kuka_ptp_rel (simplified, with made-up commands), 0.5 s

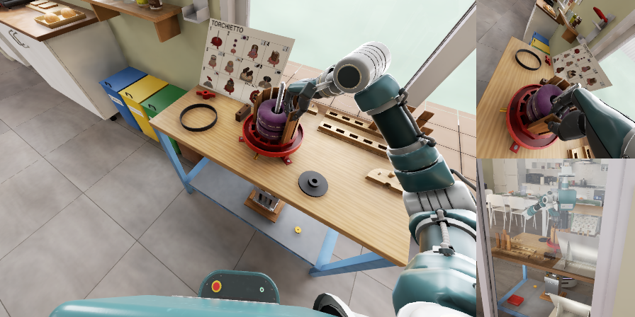R joints 53 43 -34 109 61 -86 11, 564 -139 201, 4 0 -100, 84 54 3, 5, tips 15 37 125, 24 57 125, 7 57 126, -10 43 56, -22 42 51. Torso joints 623. Base. Camera 126 1 574, 58 4 -81, 6 -100 0

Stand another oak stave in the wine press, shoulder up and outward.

PTP_REL {A1 0.13, A2 -0.57, A3 -0.66, A4 -1.33, A5 -0.47, A6 -0.17, A7 -0.23}
GRIP(0.0)
